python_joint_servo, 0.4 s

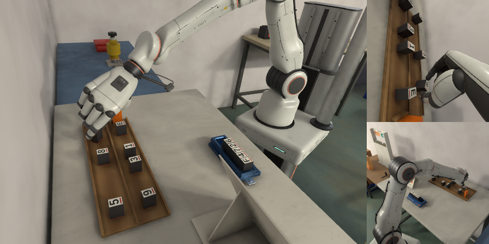R joints 27 20 103 64 26 -135, 725 -247 891, 36 -39 -85, 83 54 11, 23, tips 21 35 176, 22 98 178, 9 62 105, -14 57 94, -31 55 85. Torso joints 393. Base. Camera 966 332 1316, -61 -58 -54, -72 69 7
arm.servo_j([0.464, 0.354, 1.795, 1.117, 0.460, -2.355])
arm.gripper.move(0.023)
arm.move_thumb(0.021, 0.035, 0.176)
arm.move_index(0.022, 0.098, 0.178)
arm.move_middle(0.009, 0.062, 0.105)
arm.move_ring(-0.014, 0.057, 0.094)
arm.move_little(-0.031, 0.055, 0.085)
torso.move(0.393)
base.move(0.000, 0.000, 0.000)

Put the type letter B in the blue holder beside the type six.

arm.servo_j([0.466, 0.356, 1.798, 1.131, 0.460, -2.371])
arm.gripper.move(0.000)
arm.move_thumb(0.022, 0.048, 0.175)
arm.move_index(0.022, 0.086, 0.176)
arm.move_middle(0.009, 0.062, 0.103)
arm.move_ring(-0.014, 0.057, 0.093)
arm.move_little(-0.030, 0.056, 0.083)
